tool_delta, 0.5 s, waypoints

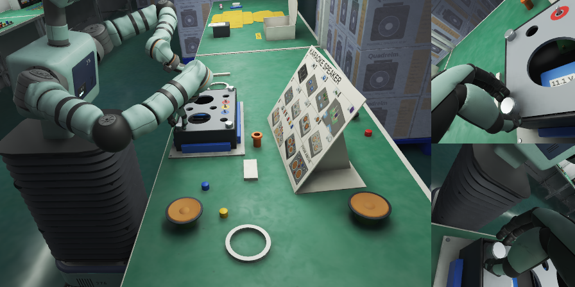R -168 513 918, 0 100 0, -79 1 61, 33, tips 12 17 104, 18 62 105, 3 62 106. L -148 513 1197, -1 100 0, -90 -1 -44, 32, tips 13 -17 105, 18 -62 105, 3 -62 106. Base. Camera 612, -5 54 84, 100 9 0

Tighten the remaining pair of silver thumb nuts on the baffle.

R500500501500500500490t501505500i500495500m500494499 L500500500500500500489t500494500i500505500m500506500 B500500500
